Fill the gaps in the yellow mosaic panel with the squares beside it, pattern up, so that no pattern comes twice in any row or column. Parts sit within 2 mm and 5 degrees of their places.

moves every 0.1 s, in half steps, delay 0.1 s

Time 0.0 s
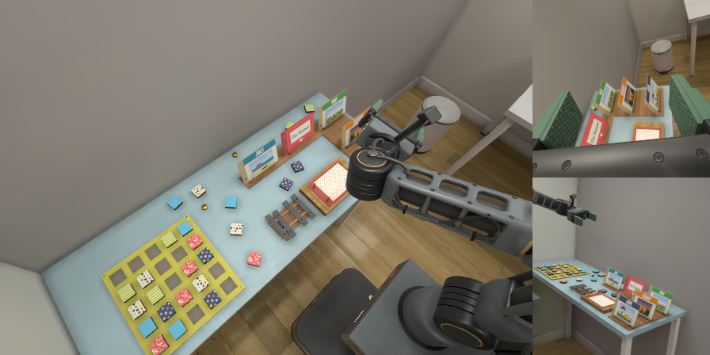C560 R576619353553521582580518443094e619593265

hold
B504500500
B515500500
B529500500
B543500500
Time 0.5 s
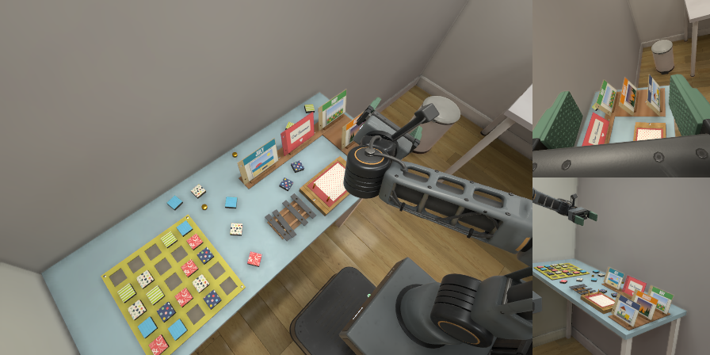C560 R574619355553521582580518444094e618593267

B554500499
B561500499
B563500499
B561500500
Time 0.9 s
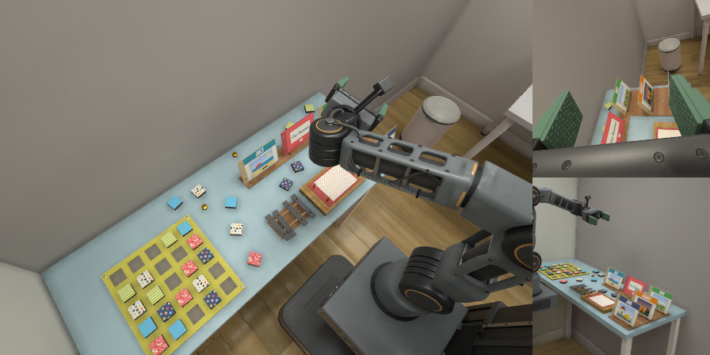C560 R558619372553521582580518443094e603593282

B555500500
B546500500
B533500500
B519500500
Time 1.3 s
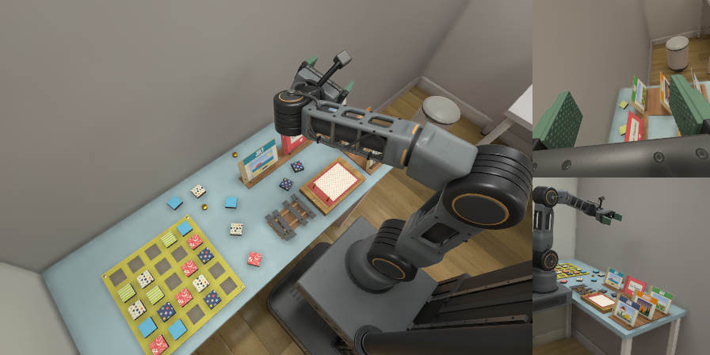C560 R543619388553521582580518443094e587593298

hold
hold
hold
hold
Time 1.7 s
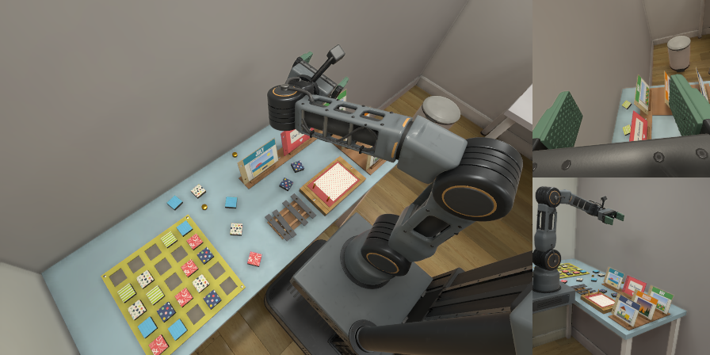C560 R541619389553521582580518443094e583593302

hold
hold
hold
R500508500e500508500
R500522500e500524500
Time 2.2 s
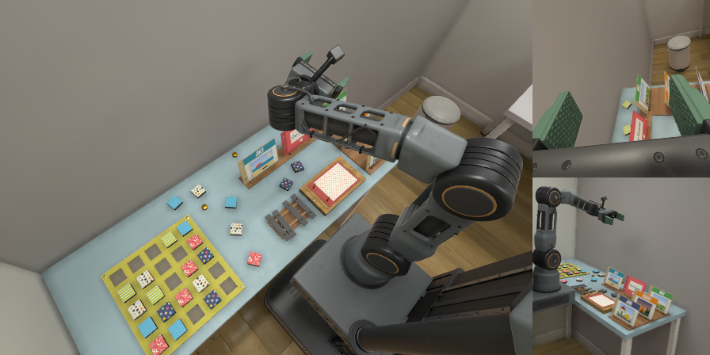C560 R541619390553521582580518443094e584593302

R500540500e500538500
R500550500e499544502
R500554500e499544502
R500550500e499544502
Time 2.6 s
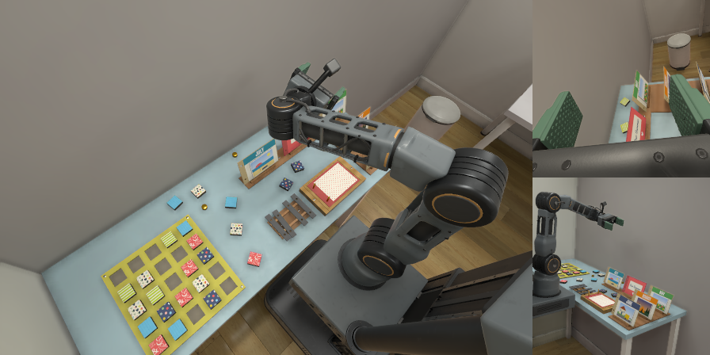C560 R541628389553521582580518443094e583600302

R500546500e500544500
R500542500e500544500
R500542500e500544500
R500540500e500544500
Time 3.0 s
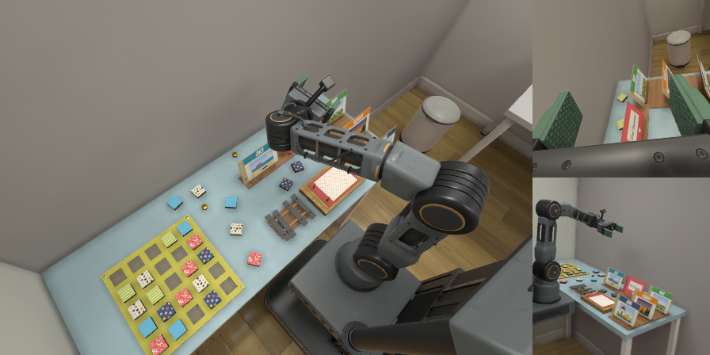C560 R541638389553521582580518443094e583609302

R500534500e501544498
R500520500e501534498
hold
hold
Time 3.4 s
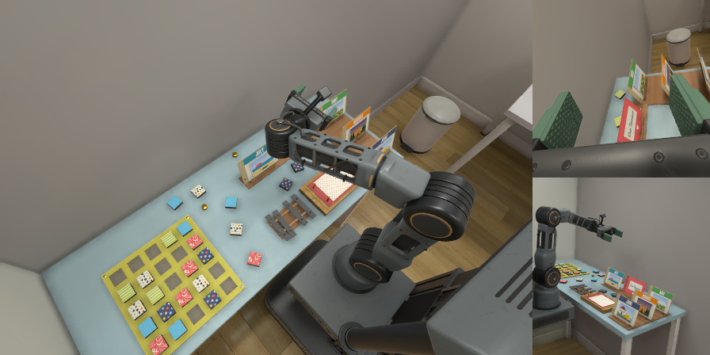C560 R541644389553521582580518443094e584617302

hold
hold
hold
R494510508497502501467
R486522520493502503500
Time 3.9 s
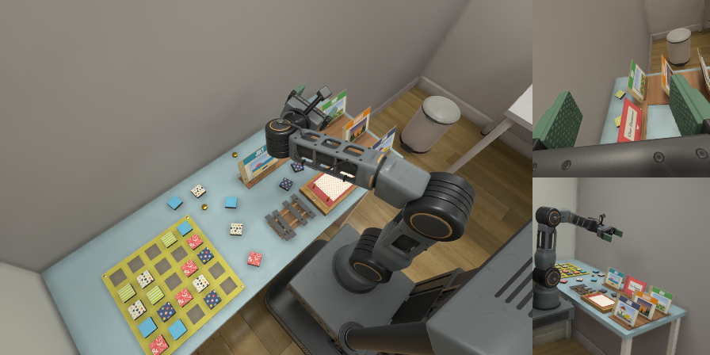C560 R541644389553521582580518443094e584618302

R474540538485504504500
R464556553479508505500
R457570565475510507500
R457576570473510511500
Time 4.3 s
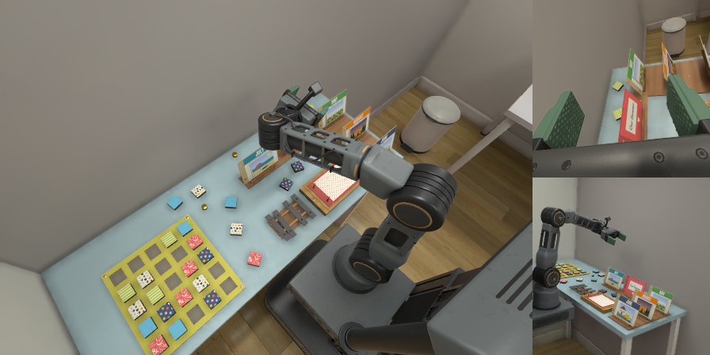C560 R538649395555528579578516440090e575619308

R464580573472510512500
R472582575472510512500
R484584579472510512500
R497582578474510513500
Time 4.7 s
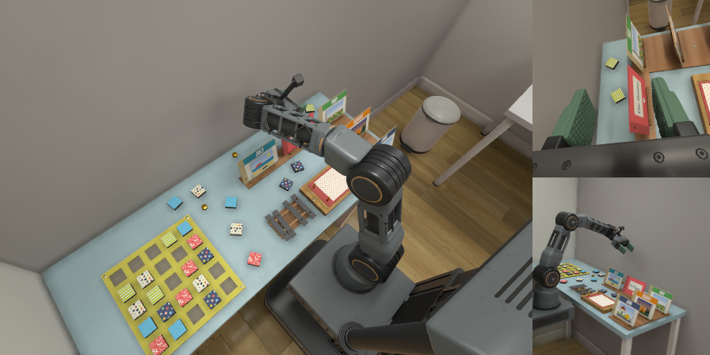C560 R529668411558549565571507430061e561625323

R507582578478508511500
R516582575483506507500
R526584571488502506500
R531584570494502505500
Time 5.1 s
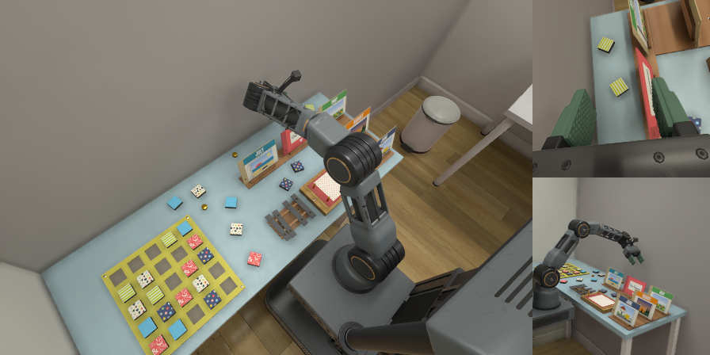C560 R530685427558563552566501425061e554635338

R535578566
R534570560
R528552544
R517532529
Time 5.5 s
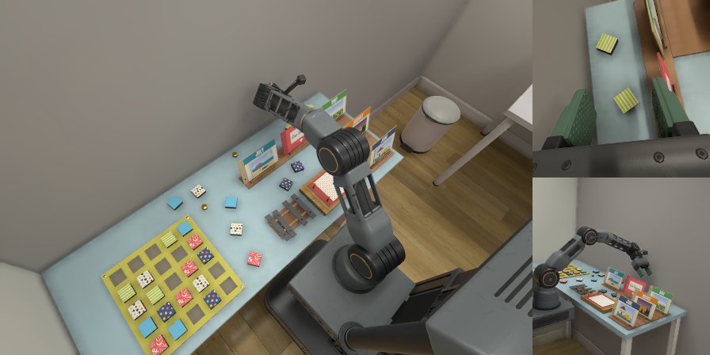C560 R536701441557566549565500424061e553644349

R506514512
R502504504
hold
hold
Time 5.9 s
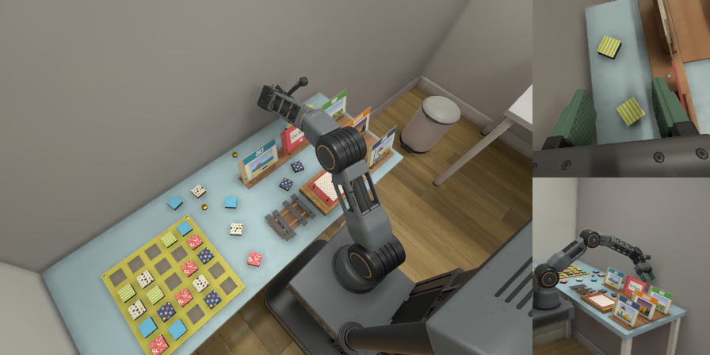C560 R539706445557566550566500424061e553646352

R500508500
R500516500
R500534500500502500500
R500546500
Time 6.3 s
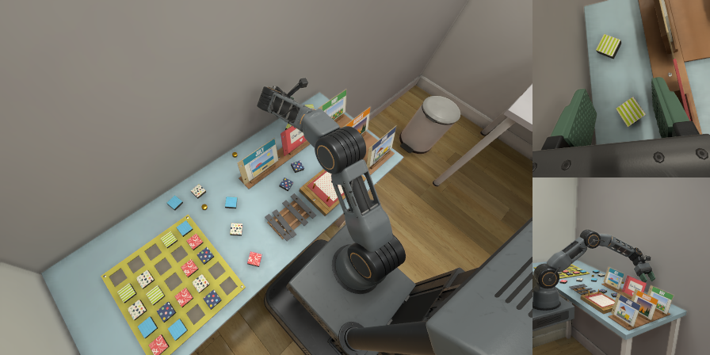C560 R539708445557566550565500424061e553647352

R500558500
R500560500
R500554500
R500544500
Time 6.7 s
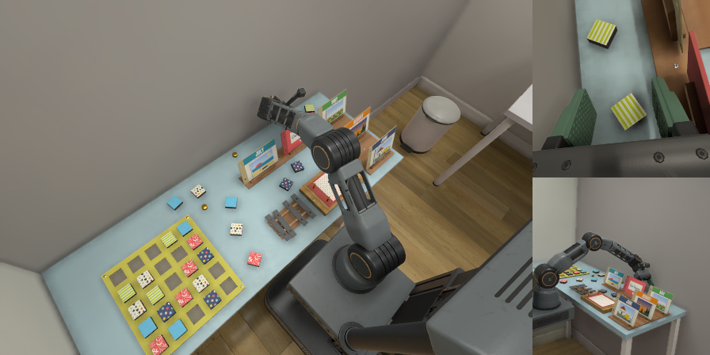C560 R539720445557566549565500424061e551651355

R500528500
R500518500
R500508500
hold
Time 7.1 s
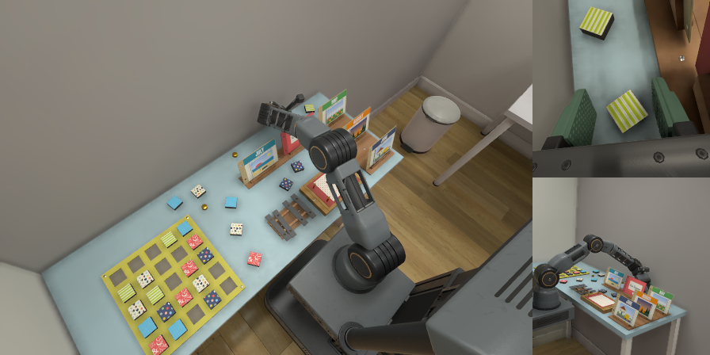C560 R539725445557566549565500424061e550654356

hold
hold
R502510501
R502522501
R502526501498502499500
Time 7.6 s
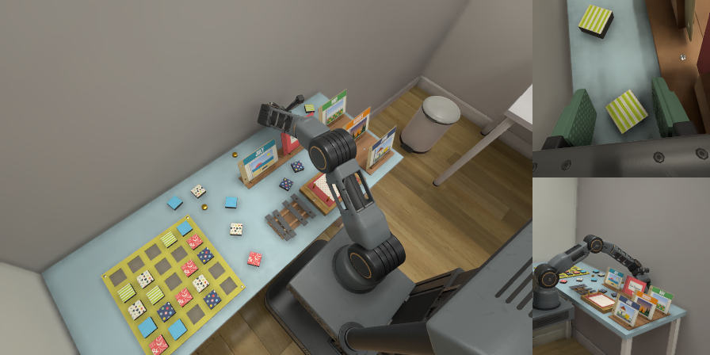C560 R539727445557566549565500424061e550654356

R501522498
R500514500500500500500
R500508500500500500472
R500504500500500500500
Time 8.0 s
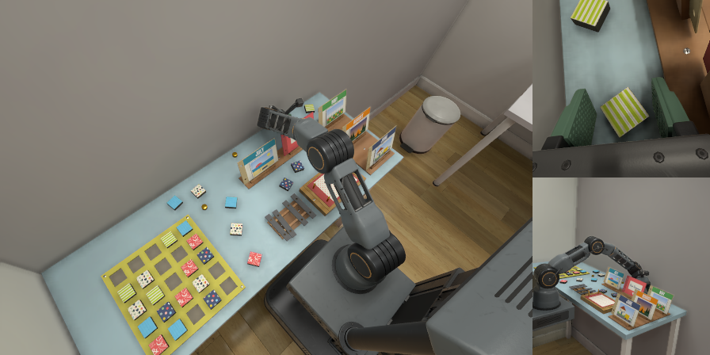C560 R539731445558566548564500424061e549656358

hold
hold
hold
hold
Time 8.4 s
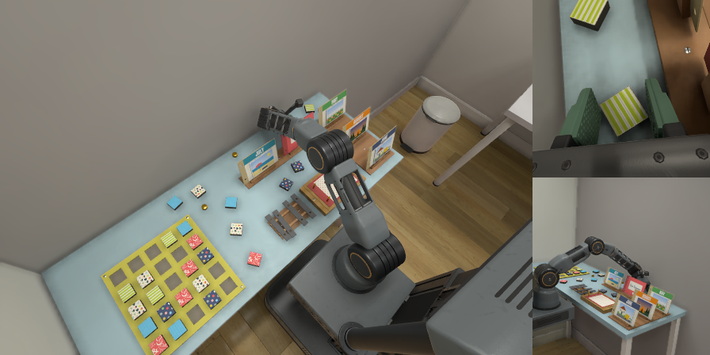C560 R539731445558566548564500423045e549657358

hold
hold
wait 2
R500490500
R500476500
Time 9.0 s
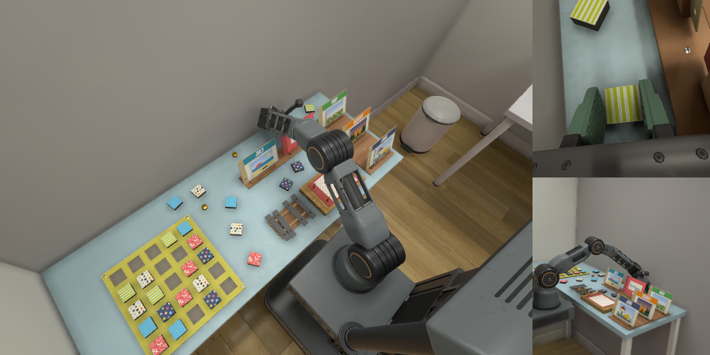C560 R539731445558566548564500423038e549657358

R500454500
R500434500
R498414496
R496404488500498500500
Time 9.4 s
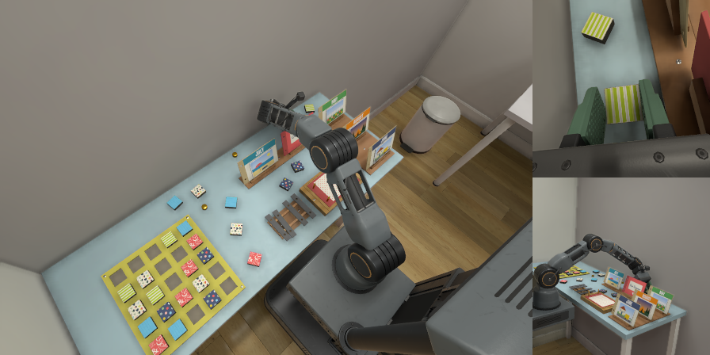C560 R539720445558566548564500424038e550653356

R487404469500494500500
R479410449500488500500
R468426427500482500500
R463442413500476500500
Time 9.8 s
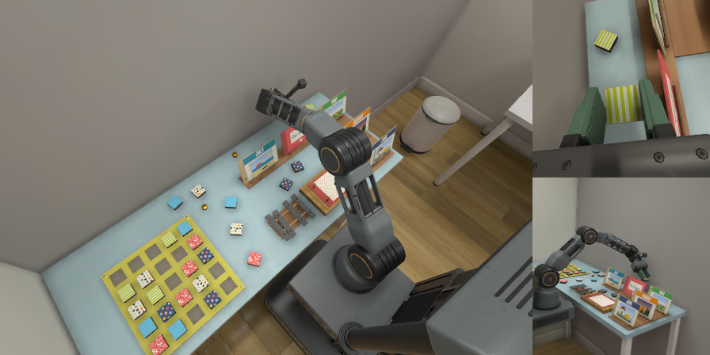C560 R536701437554566552569500428038e553642347

R457462404500472500500
R454478398500468500500
R454492395498466499500
R452498394498466499500
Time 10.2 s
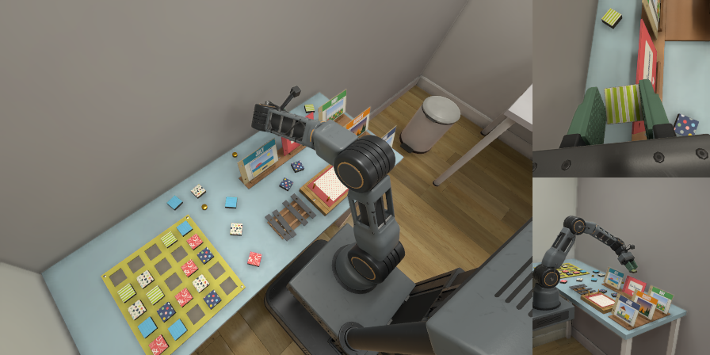C560 R527694417542565563583500444038e558629330

R452502394500466500500
R452502394500466500500
R452502394500466500500
R450502393497466501500
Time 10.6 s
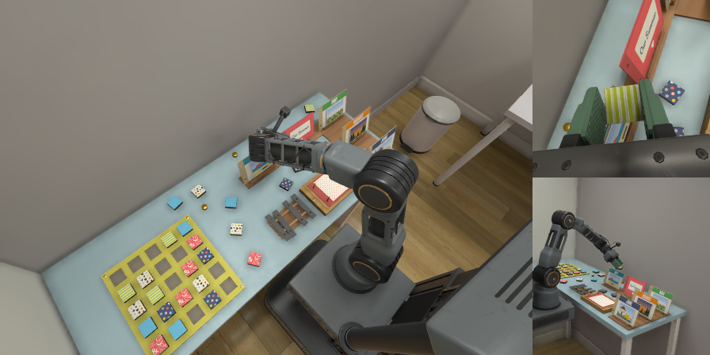C560 R517694395526565571594500466038e564622316

R450502393497466501500
R450502393500466500500
R450502393500464500500
R450502390498464499500
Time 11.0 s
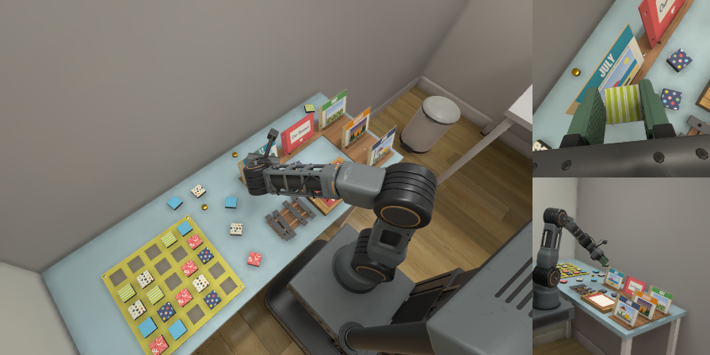C560 R507694372508565576599500490038e570619307

R450502390498466499500
R450502390500466500500
R450502390499464502500
R450502390497464501500
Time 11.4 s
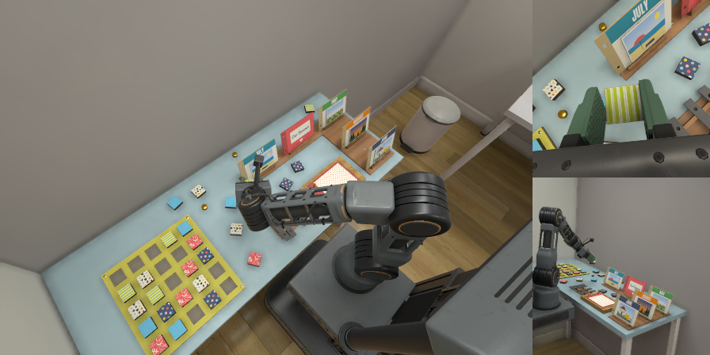C560 R497694350489565575599499515038e574618302

R450506390498464499500
R450512390500466500500
R451524391499466502500
R450534393499466502500
